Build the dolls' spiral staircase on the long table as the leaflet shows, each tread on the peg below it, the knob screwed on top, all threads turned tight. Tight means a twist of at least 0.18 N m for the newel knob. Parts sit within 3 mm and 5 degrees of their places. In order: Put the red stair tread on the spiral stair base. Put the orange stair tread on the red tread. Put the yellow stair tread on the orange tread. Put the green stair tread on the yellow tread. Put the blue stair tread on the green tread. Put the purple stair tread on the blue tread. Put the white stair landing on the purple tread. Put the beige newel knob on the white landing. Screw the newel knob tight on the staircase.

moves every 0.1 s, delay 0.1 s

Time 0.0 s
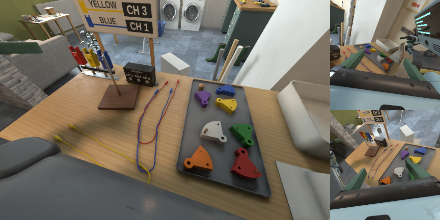C551 R554517271453550573587513548110e635542219 L436519296598507519520476405110e368584253 E516551

hold
E492498
E471493
E441485
E408477
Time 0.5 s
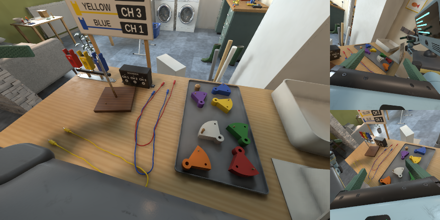C550 R552517274448550569584513553110e636542227 L432519292597507525526476407110e366585245 E513551

E380469
E359464
E348461
E348462
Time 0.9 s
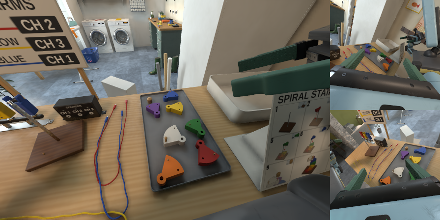C543 R522520292421550535546513588110e619545293 L410522249571507570569476432110e376587175 E483543

E360464
E380469
E409477
E443486
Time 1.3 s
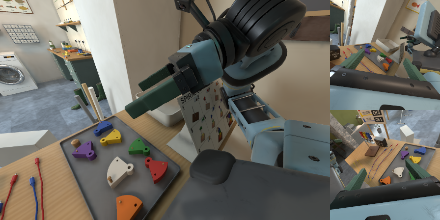C533 R479524292416550480484513598110e555549350 L415526189515507599596476487110e432591110 E446534

hold
hold
hold
hold
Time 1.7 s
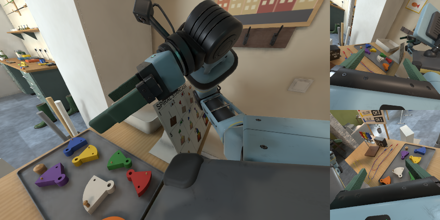C532 R473525289418550472475513596110e543550355 L419527181506507600597476496110e444592104 E441532

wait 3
B500501500
B499504501
B497508502
B496511503
B495514504
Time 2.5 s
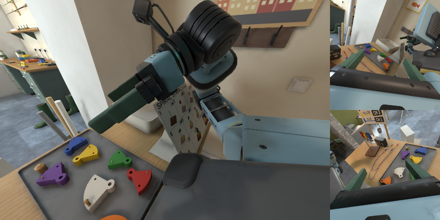C532 R473525289418550472475513596110e543550355 L419527181506507600597476496110e444592104 E441532

B494517505
B494520505
B493523506
B491526507
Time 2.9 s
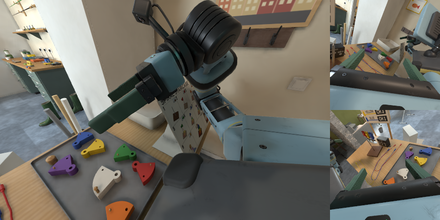C532 R473525289418550472475513596110e543550355 L419527181506507600597476496110e444592104 E441532

B490529507
B490531508
B490532509
B489534509
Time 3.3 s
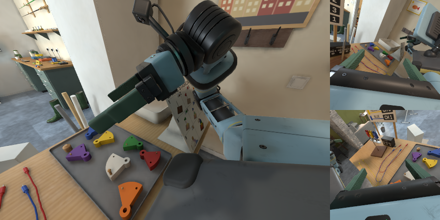C532 R473524289418550472475513596110e543550355 L419527181505507600597476496110e444592104 E441532

B488535509
B487537510
B487538510
B487539510
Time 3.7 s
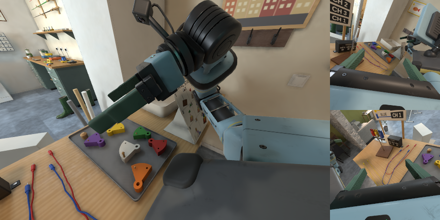C532 R473525289418550472475513596110e543550355 L419527181506507600597476496110e444592104 E441532

B488539510
B487539510
B487538510
B487538510
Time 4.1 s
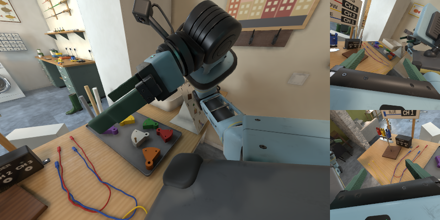C532 R473525289418550472475513596110e543550355 L419527181506507600597476496110e444592104 E441532

B488537510
B488536510
B488535509
B489534509
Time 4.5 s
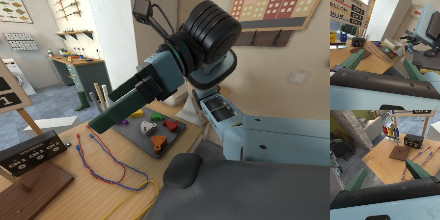C532 R473525289418550472475513596110e543550355 L419527181506507600597476496110e444592104 E441532

B490531508
B490529508
B491527507
B492524507
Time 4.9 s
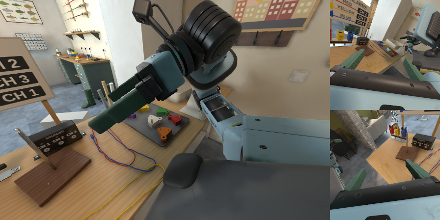C532 R473525289418550472475513596110e543550355 L419527181506507600597476496110e444592104 E441532

B493521506
B494519505
B495515504
B496512503
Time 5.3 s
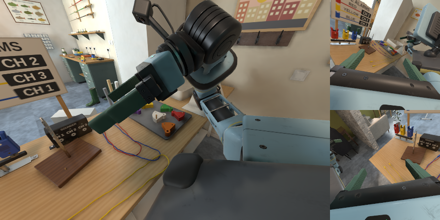C532 R473525289418550472475513596110e543550355 L419527181506507600597476496110e444592104 E441532

B497509502
B498506501
hold
hold
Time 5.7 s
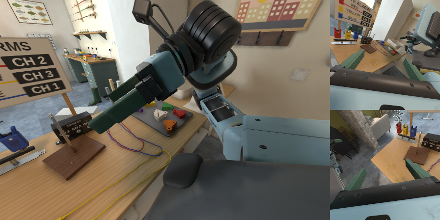C532 R473524289418550472475513596110e543550355 L419527181506507600597476496110e444592104 E441532

hold
E508502
E531509
E564520
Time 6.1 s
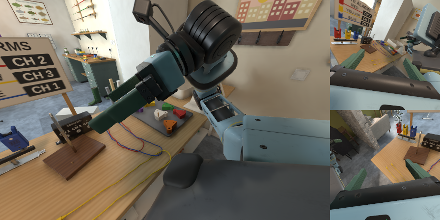C532 R473524289418550472475513596110e544550355 L419527182506507600597476496110e443592104 E441532

E596530
E617536
E623538
E611534
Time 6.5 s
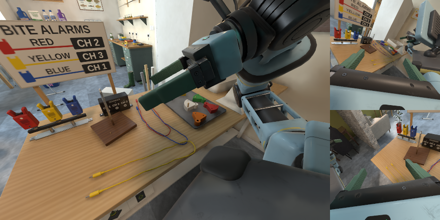C538 R496522295413550502509513599110e585547333 L409524212539507592590476463110e405589131 E461538

E582526
hold
hold
hold
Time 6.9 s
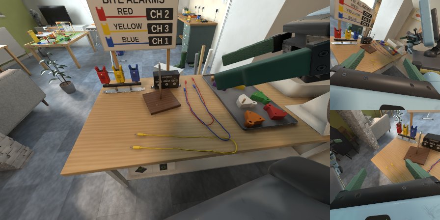C545 R523519293421550535547513587110e620544293 L410521250572507569568476431110e376586177 E484546

hold
hold
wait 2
R507504514496506499500
R515509529492512498500
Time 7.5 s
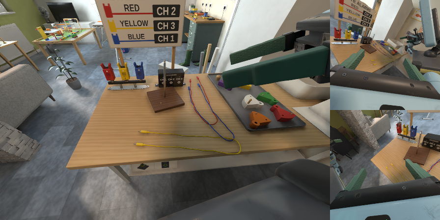C546 R525519292422550537549513586110e621544290 L411521252574507567567476430110e374586180 E485546

R519512536491515498500
R521512538492516499497
R523513539494518500500
R525513539496519502500
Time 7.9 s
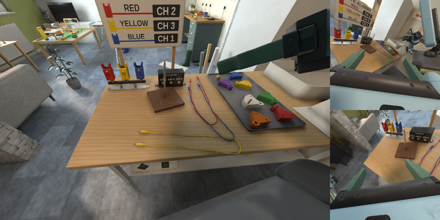C546 R532523306431557546566521572108e625546286 L411521252574507567567476430110e374586180 E485546

R528514540498519503500
R530515539500519504497
R532515538503519505500
R533515536505518505500
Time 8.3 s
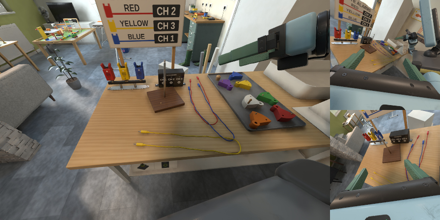C546 R544530324444556561582527550104e633547275 L411521252574507567567476430110e374586180 E485546

R531514531507516505500
R530513527508513505500e521450445
R531514525509511506500
R537515525511511507497
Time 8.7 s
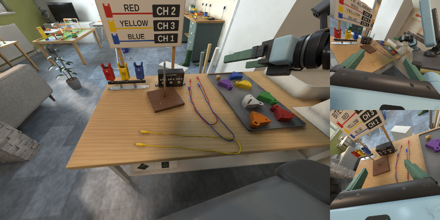C546 R558537338457546577590530532104e643535255 L411521252574507567567476430110e374586180 E485546

R539518522511508506500
R539518519512505505500
R538517515512503504500
R535516511511500502500
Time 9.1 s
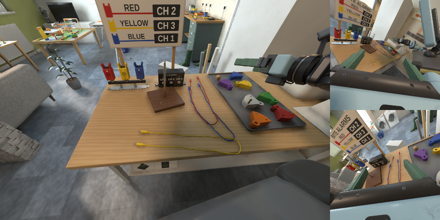C546 R575544348464529589591533526101e645524241 L411521252574507567567476430110e374586180 E485546

R534516508510498500496
R531516506508497499500
R528516503506495497500
R526516501505494496500
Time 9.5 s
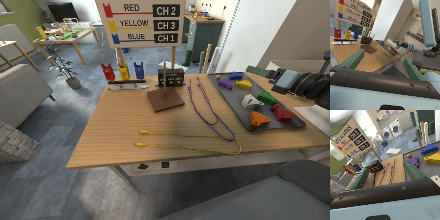C546 R589550351461515591589530533097e647532234 L411521252574507567567476430110e374586180 E485546

R528517500505493494500
R535521498504490490500e501520490
R540526495501487486497e500510495
R541528491496486483500e500497499
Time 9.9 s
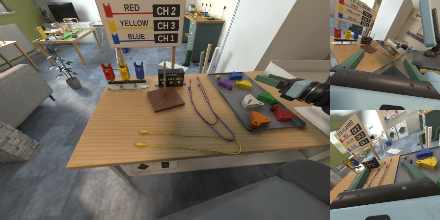C546 R602558351452513587587518546097e648541229 L411521252574507567567476430110e374586180 E485546

R541528488491487481500e500488503
R540528487487488480500
R540528486483491480500
R539528484479494480500
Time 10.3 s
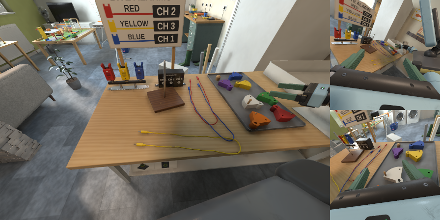C546 R620571347442537573579502561094e647539230 L411521252574507567567476430110e375586180 E485546

R538526483477497480500
R536524482476500480497
R528518486481502483500
R514509493490501491500
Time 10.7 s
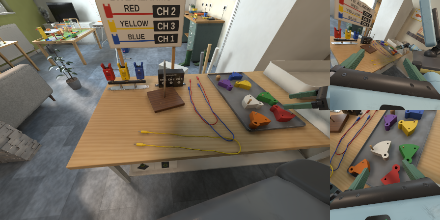C546 R637582339455573551576500565091e647532236 L411521252574507567567476430110e375586180 E485546

hold
hold
hold
hold
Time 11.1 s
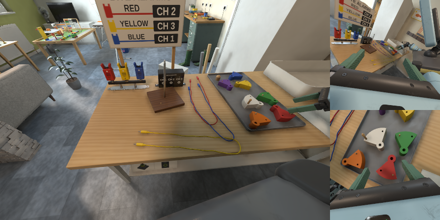C546 R641584337462581545576500565091e647531237 L411521252574507567567476430110e375586180 E485546

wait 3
R499500500
hold
R499500500
hold
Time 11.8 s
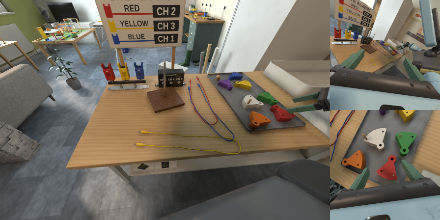C546 R640584337462581545576500565091e647531237 L411521252574507567567476430110e375586180 E485546

hold
hold
R500505500
R499512499
R497520499
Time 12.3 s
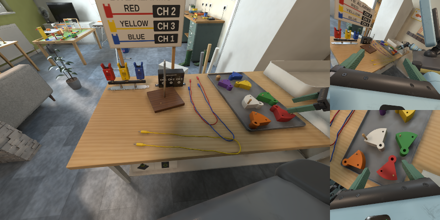C546 R640585337462581545576500565091e647531237 L411521252574507567567476430110e375586180 E485546

R497525499500501500500
R498527499
R498525499
R499518500
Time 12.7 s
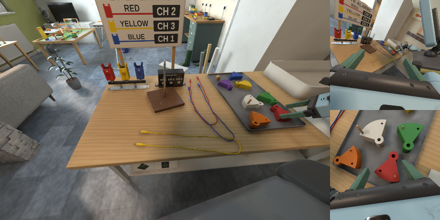C546 R639595337462581545577500564091e647532238 L411521252574507567567476430110e375586180 E485546

R500511500e500505500
R500505500
hold
hold
